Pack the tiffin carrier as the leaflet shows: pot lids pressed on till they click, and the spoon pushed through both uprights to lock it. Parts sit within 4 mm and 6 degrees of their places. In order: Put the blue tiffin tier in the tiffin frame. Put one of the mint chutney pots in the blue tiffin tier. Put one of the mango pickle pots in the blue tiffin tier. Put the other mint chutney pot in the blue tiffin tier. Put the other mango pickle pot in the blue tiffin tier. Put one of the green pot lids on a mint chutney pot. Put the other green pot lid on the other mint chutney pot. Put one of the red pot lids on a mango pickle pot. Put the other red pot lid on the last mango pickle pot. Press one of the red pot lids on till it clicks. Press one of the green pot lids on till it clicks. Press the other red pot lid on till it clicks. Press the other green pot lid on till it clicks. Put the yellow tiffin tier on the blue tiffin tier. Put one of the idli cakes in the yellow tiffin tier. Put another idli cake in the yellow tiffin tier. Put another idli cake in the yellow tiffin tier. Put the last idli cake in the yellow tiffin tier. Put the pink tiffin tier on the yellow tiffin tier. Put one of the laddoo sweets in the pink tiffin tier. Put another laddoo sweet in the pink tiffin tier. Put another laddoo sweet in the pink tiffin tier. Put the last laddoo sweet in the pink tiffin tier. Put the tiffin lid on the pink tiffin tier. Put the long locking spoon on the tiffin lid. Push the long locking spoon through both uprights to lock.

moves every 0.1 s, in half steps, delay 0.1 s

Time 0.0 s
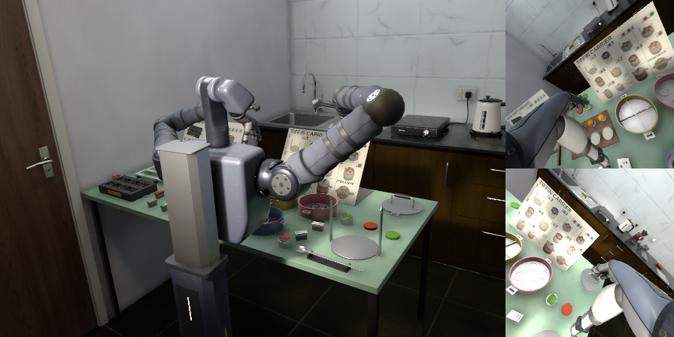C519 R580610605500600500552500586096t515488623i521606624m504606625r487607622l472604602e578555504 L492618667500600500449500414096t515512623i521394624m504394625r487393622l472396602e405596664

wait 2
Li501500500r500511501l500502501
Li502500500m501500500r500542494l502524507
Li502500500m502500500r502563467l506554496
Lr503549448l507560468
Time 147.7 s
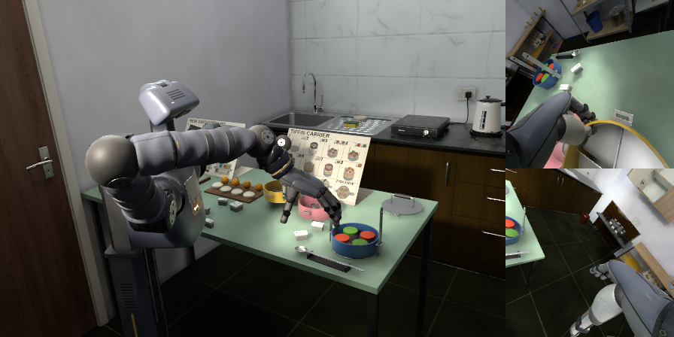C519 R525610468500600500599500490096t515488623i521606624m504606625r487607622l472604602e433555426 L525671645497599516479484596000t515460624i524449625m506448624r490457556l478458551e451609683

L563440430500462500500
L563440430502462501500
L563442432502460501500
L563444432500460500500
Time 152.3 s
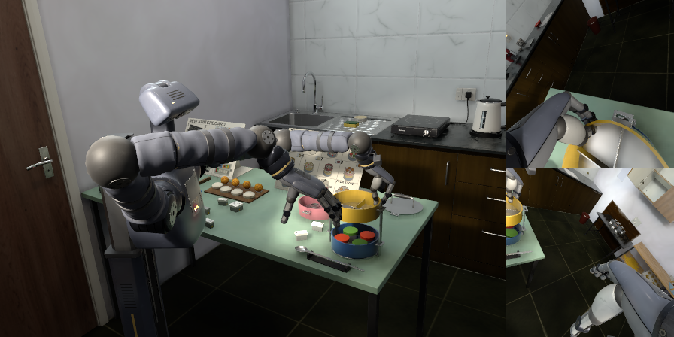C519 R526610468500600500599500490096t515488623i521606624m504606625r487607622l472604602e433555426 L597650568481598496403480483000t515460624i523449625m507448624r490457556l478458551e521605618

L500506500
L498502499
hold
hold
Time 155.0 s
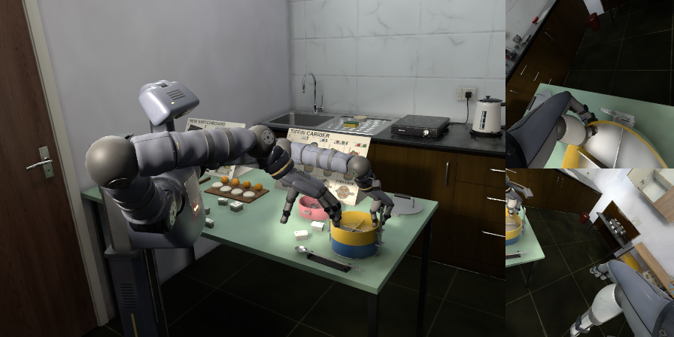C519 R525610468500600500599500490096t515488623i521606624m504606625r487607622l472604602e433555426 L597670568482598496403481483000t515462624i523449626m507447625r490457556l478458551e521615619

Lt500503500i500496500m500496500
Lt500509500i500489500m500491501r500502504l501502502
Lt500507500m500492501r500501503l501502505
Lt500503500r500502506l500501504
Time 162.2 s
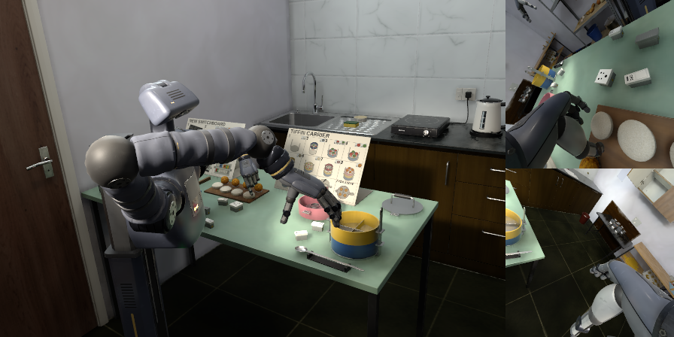C519 R525610468500600500599500490096t515488623i521606624m504606625r487607622l472604602e433555426 L486681687517599503484500599040t515491625i515416625m506457574r490460566l479461560e411611678

L498520499t500490500i500512500
Lt501501500i501502500
Lt502499500i501504500m500500498r500500498l500500498
Lm500500497r500500497
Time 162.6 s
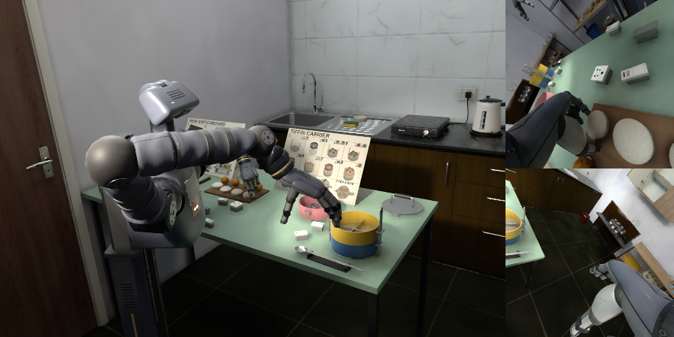C519 R525610467500600500599500490096t515488623i521606624m504606625r487607622l472604602e433555426 L486684687517598503484500599032t514487625i515423625m506457574r490460566l479461560e412611678

L499502502t501497500i500503500m500500497r500500497l500500497
Lm500500497r500500498
hold
Lr500499498l500499499
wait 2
L500474500
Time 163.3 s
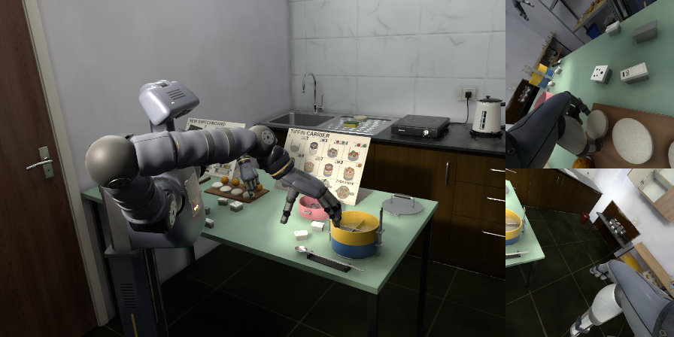C519 R526610468500600500599500490096t515488623i521606624m504606625r487607622l472604602e433555426 L486684687517599503484500599032t515486625i514423626m506456569r490459561l478460556e412611678

L502446496
L514424484t500495499i501505499
L526414468
L543424450
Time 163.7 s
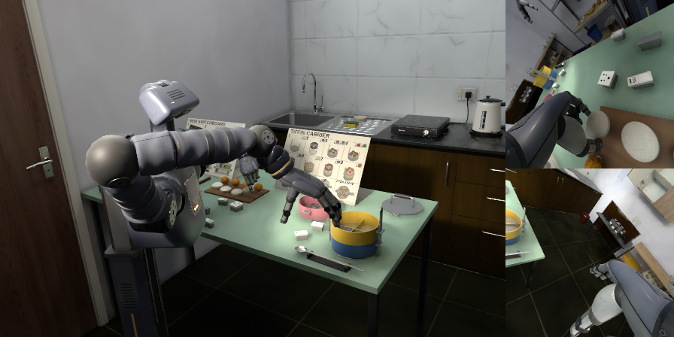C519 R525610468500600500600500490096t515488623i521606624m504606625r487607622l472604602e433555426 L487675686517599503484500599031t515486625i515424625m506457569r490459561l478460556e410610678

L557444434
L567460423
L568466421
L568468421
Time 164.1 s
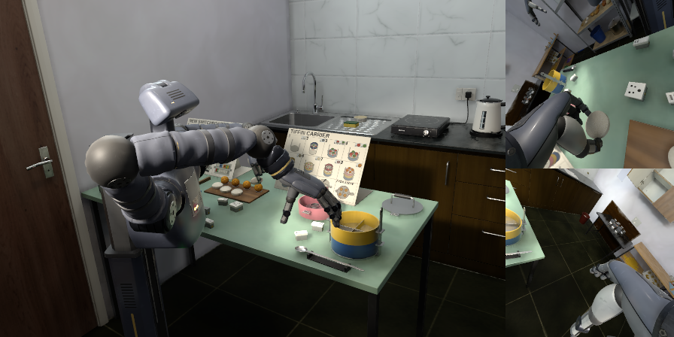C519 R525610468500600500599500490096t515488623i521606624m504606625r487607622l472604602e433555426 L498661673517599503484500599030t515485624i515424625m506457569r490459561l478460556e415608679

L568468419
L568470419501500498500
L568472421
L568474419
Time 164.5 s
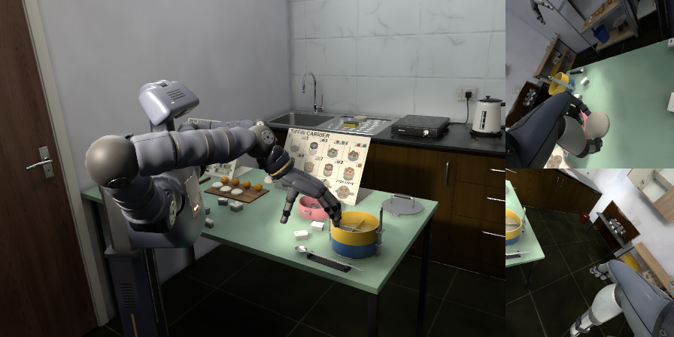C519 R525610468500600500599500490096t515488623i521606624m504606625r487607622l472604602e433555426 L513655656517599503484499599030t515485624i515424625m506457569r490459561l478460556e427607682

L569476418
L569480418
L570484420
L570488420
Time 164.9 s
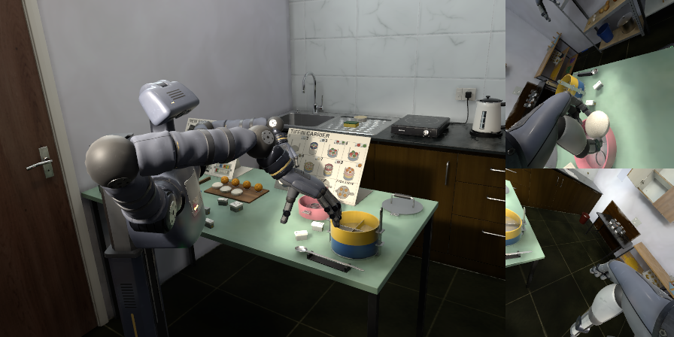C519 R526610468500600500599500490096t515488623i521606624m504606625r487607622l472604602e433555426 L528650638517599503484499599030t515485624i515425625m506457569r490459561l478460556e445608683

L571492418
L570496416
Re498500499 L570498416e594496469
L571502418e593492462
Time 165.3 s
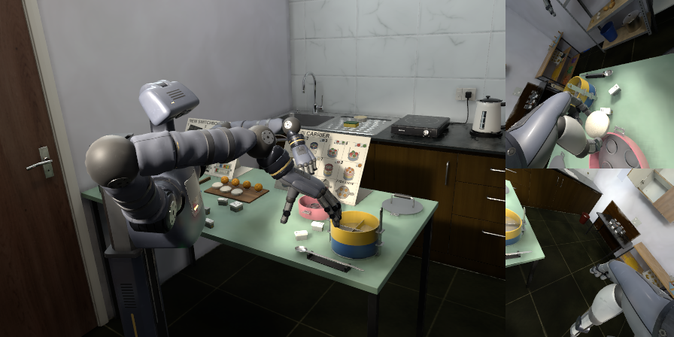C519 R526610468500600500599500490096t515488623i521606624m504606625r487607622l472604602e433555426 L545648618517599503484500599030t515485624i515425625m506457569r490459561l478460556e471609677

L571506418
L569512418
L569514418
L568516419
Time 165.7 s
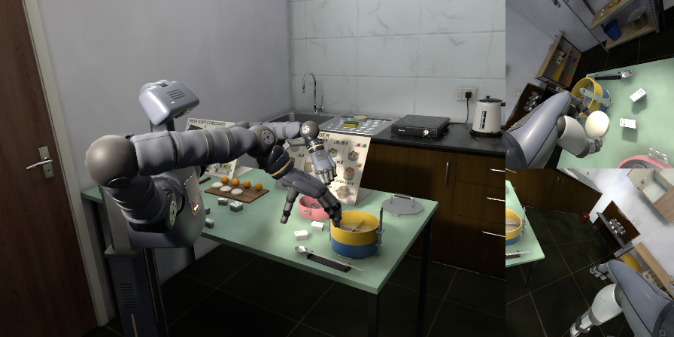C519 R526610468500600500599500490096t515488623i521606624m504606625r487607622l472604602e433555426 L561650600517599503484499599029t515485624i515425625m506457569r490459561l478460556e490609667

L570518420e577502434
L571518418e571500427
L568518419e567502423
L568518421
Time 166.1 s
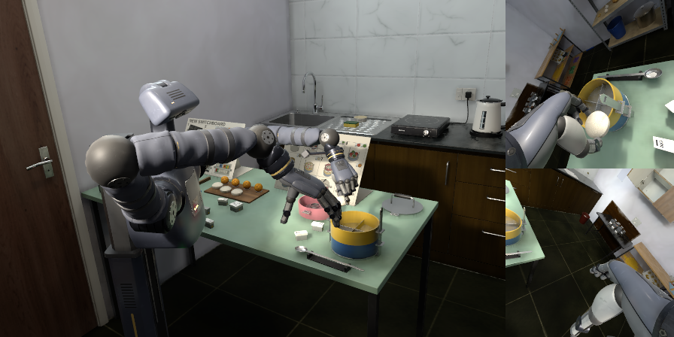C519 R526610468500600500599500490096t515488623i521606624m504606625r487607622l472604602e433555426 L574653585517599503484499599029t515485624i515425625m506457569r490459561l478460556e503609655

L562518428
L549514443
L533510462
L517504482
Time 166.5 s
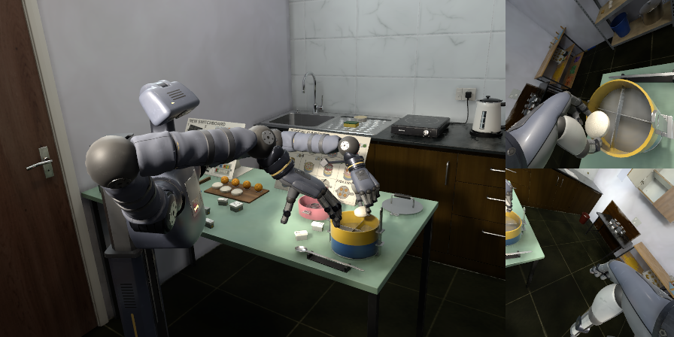C519 R526610468500600500599500490096t515488623i521606624m504606625r487607622l472604602e433555426 L587657569517599503484499599029t515485624i515425625m506457569r490459561l478460556e514611638

hold
hold
L499498502
hold
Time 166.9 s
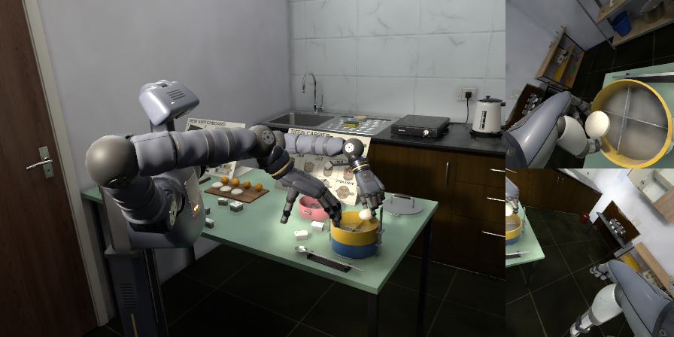C519 R526610468500600500599500490096t515488623i521606624m504606625r487607622l472604602e433555426 L589657567517598503484500599029t515485624i515425625m506457569r490459561l478460556e516611635

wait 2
L501516498
L502536496
L501548498
L502548501
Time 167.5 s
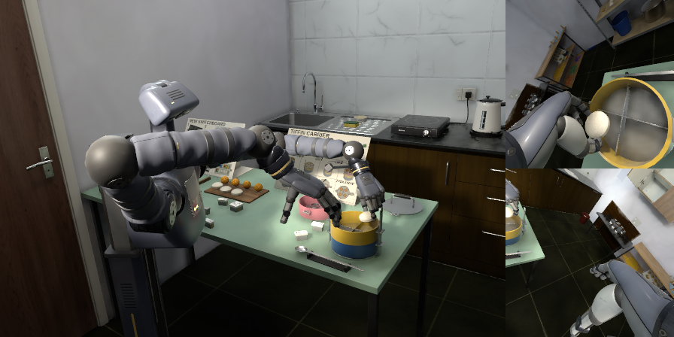C519 R525610468500600500599500490096t515488623i521606624m504606625r487607622l472604602e433555426 L589661566517598503484500599029t515485624i515425625m506457569r490459561l478460556e516613634

L502538501e498510499
L500528500e502508496
L498518499e501506498
L498516499
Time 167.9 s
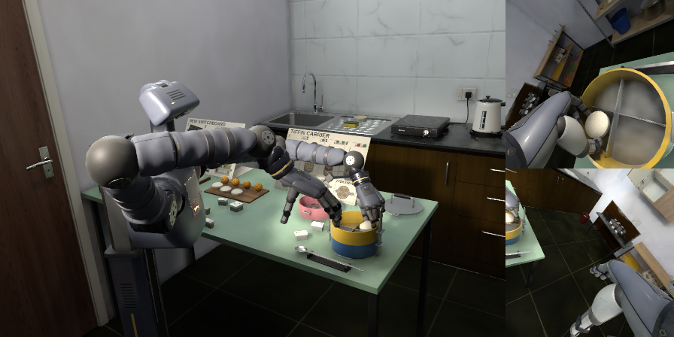C519 R526610468500600500599500490096t515488623i521606624m504606625r487607622l472604602e433555426 L590670567517598503484500599029t515485624i515425625m506457569r490459561l478460556e516617634

hold
L500504500
hold
hold
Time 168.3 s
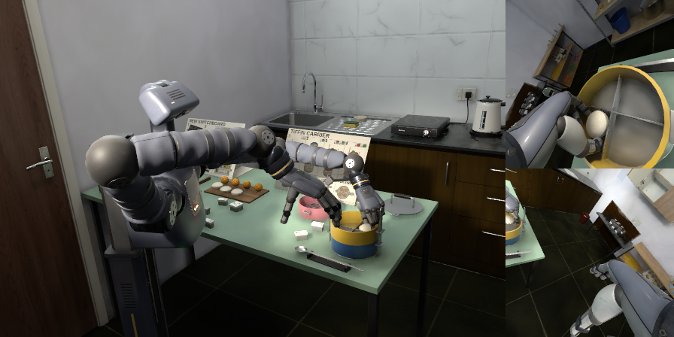C519 R526610468500600500599500490096t515488623i521606624m504606625r487607622l472604602e433555426 L590672567517598503484500599029t515485624i515425625m506457569r490459561l478460556e516617633

Lt500497500i500503500
Lt500499500i500501500
Lt500501500i500499500
Lt500502500i500498500
Lt500503500i500497500
hold
Lt500501500i500498500m500500501r500500501l500500501
Li500498500m500500503r500500502l500500502
L500494500t500499500m500500503l501501503
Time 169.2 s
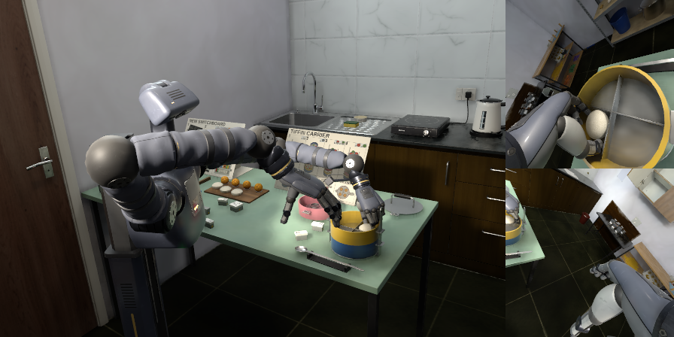C519 R526610468500600500599500490096t515488623i521606624m504606625r487607622l472604602e433555426 L590672567517598503484500599034t515488624i515421625m506457570r490459562l478460556e516617633

L500472500m500500503r500500502
L497446501t500503500i500496500r500500502
L491422509t500506500i500493500
L484410521499502502500r500501502
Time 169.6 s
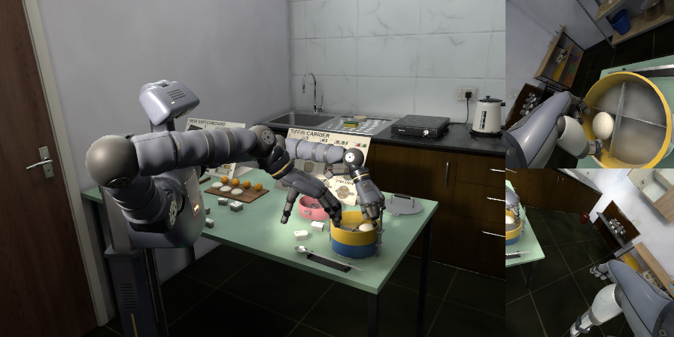C519 R526610468500600500599500490096t515488623i521606624m504606625r487607622l472604602e433555426 L589664567517598503484500599037t515489624i515418625m506457574r490459564l479461559e516615634

L464432549500506504500e477466549
L444462573501508507500m500500501l500500501
L433480588500508509500
L431484587500508509500
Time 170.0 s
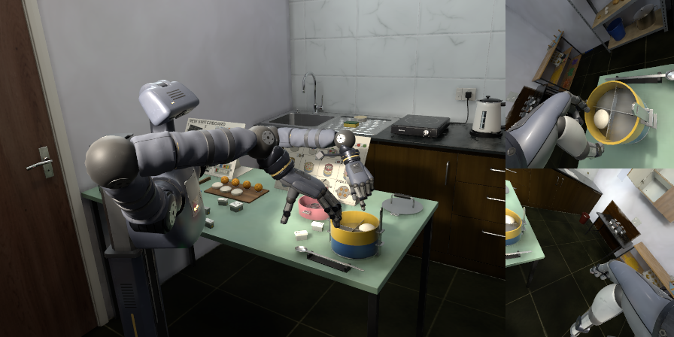C519 R526610468500600500599500490096t515488623i521606624m504606625r487607622l472604602e433555426 L580651578514599503488499599044t515493624i515413625m506457574r490460566l479461559e511608644

L431494587500510509500
L431500587500510509500
L431508587500508509500e437500564
L431516587500508509500
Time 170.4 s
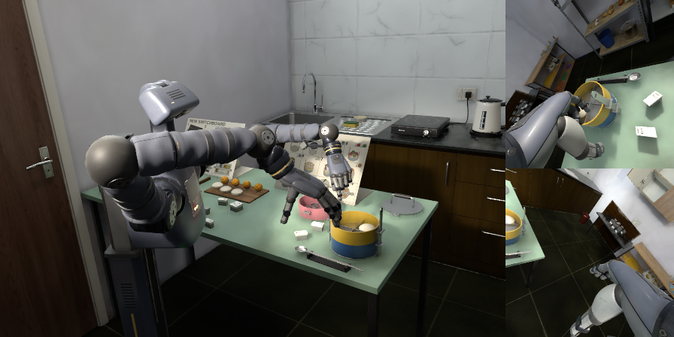C519 R526610468500600500599500490096t515488623i521606624m504606625r487607622l472604602e433555426 L565650597509600502495498600044t515494624i515413625m506457574r490460566l479461560e498609660

L431524587500510509500
L434530584501510507500
L438532581501508507500
L441530574501508507500
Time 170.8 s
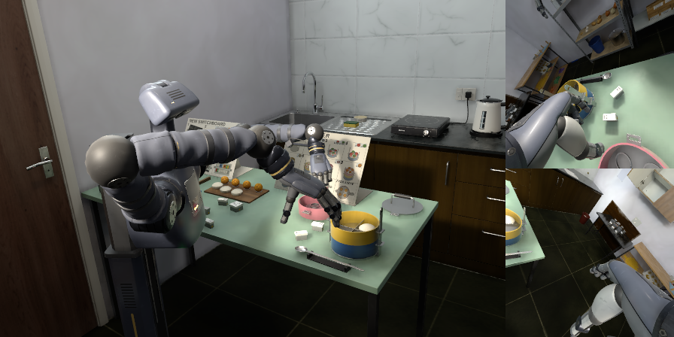C519 R526610468500600500599500490096t515488623i521606624m504606625r487607622l472604602e433555426 L550655615504600502502498600044t515494624i515413625m506457574r490460566l479461560e484610671

L452524560501506507500
L466516539500504504500
L484510521
hold
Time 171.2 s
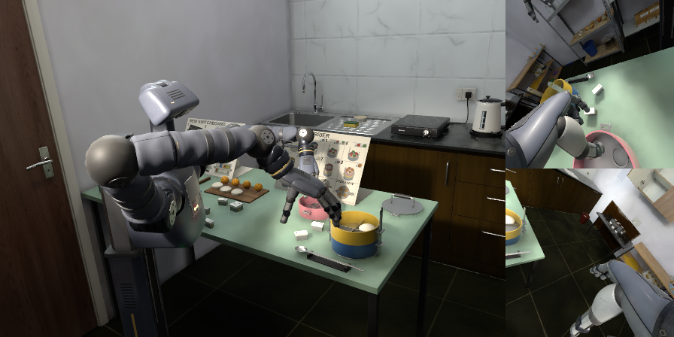C519 R525610468500600500599500490096t515488623i521606624m504606625r487607622l472604602e433555426 L541660627501600502506498600044t515494624i515413625m506457574r490460566l479461560e473611676

hold
hold
L500498500
R500492500e500494500 L500492500e503488499
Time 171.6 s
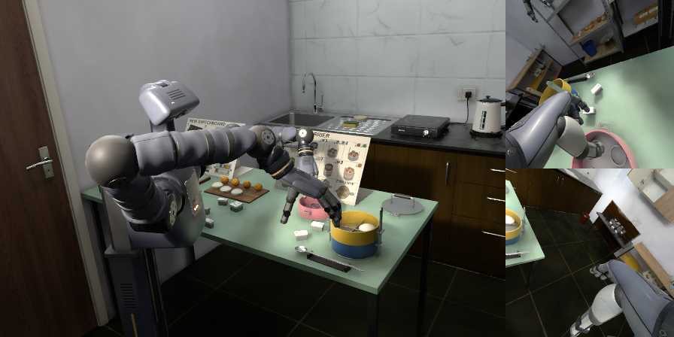C519 R526610468500600500599500490096t515488623i521606624m504606625r487607622l472604602e433555426 L541660627501600502506498600044t515494624i515413625m506457574r490460566l479461560e472611677

R500480500e500482500 L500480500e503476499
R500466500e500468500 L500466500e503466499
R498456499e500460500 L498456499e503460499
R498450499e499456502 L498450499e503456499
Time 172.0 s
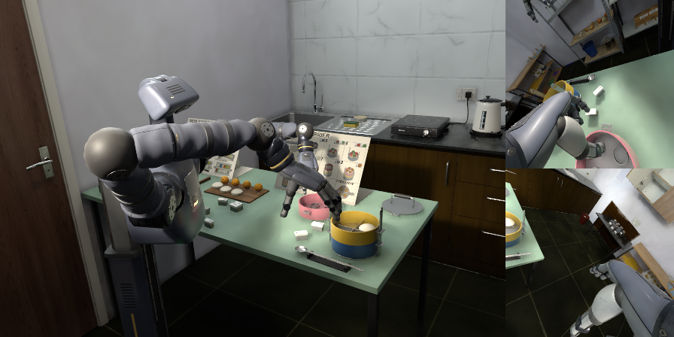C519 R526604468500600500599500490096t515488623i521606624m504606625r487607622l472604602e433549426 L541653627501600502506498600044t515494624i515413625m506457574r490460566l479461560e473605677

R500450500e499456502 L500452500e503458499
R500456500e500458500 L500456500e503460499
R500460500e500458500 L500460500e501458498
R500460500e500458500 L500460500e500458500
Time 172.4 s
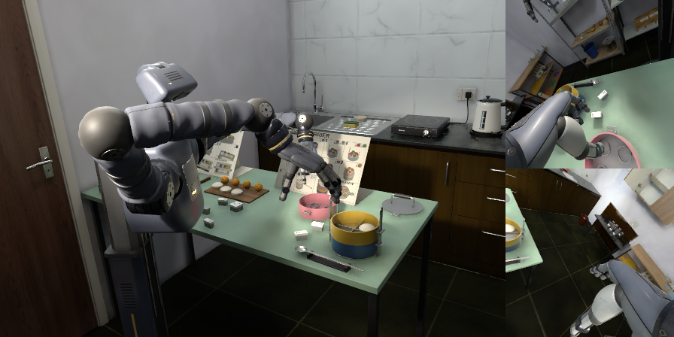C519 R525595468500600500600500490096t515488623i521606624m504606625r487607622l472604602e433542426 L541644627500600502506498600044t515494624i515413625m506457574r490460566l479461560e473598677

R500460500e500458500 L500458500e500458500
R500460500e501460498 L500460500e501458498
R500460500e500460500 L500458500e501458498
R500460500e500460500 L500460500e501460498
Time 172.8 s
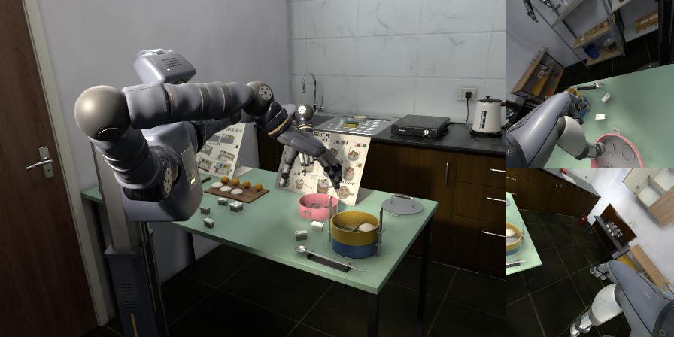C519 R526586468500600500600500490096t515488623i521606624m504606625r487607622l472604602e433533426 L541636627501600502506498600044t515494624i515413625m506457574r490460566l479461560e473589677

R500460500e500460500 L498460499e500460500
R500462500e500460500 L498462499e500460500
R498466499e501462498 L500466500e503462499
R498476499e501466498 L500476500e503466499
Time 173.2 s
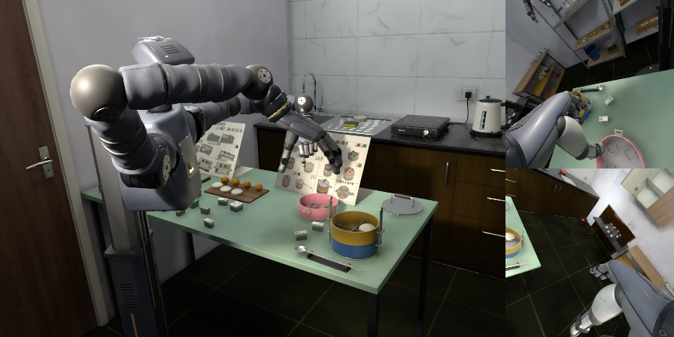C519 R526577468500600500599500490096t515488623i521606624m504606625r487607622l472604602e433524426 L541627627501600502506498600044t515494624i515413625m506457574r490460566l479461560e473580677

R500490500 L500490500
hold
hold
hold
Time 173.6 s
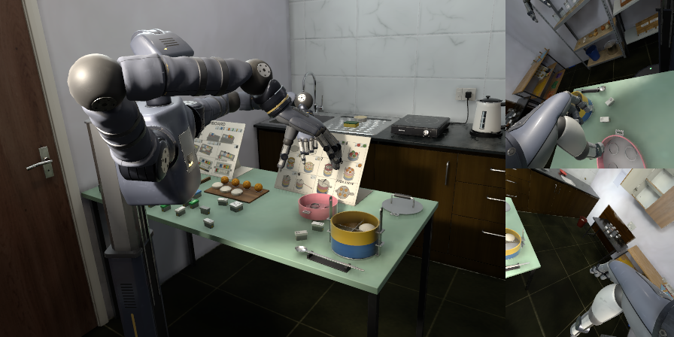C519 R525576468500600500599500490096t515488623i521606624m504606625r487607622l472604602e433520426 L541625627501600502506498600044t515494624i515413625m506457574r490460566l479461560e473576677

hold
B500500501
B500500511
B500500529
R501500503 L498500504 B500500546
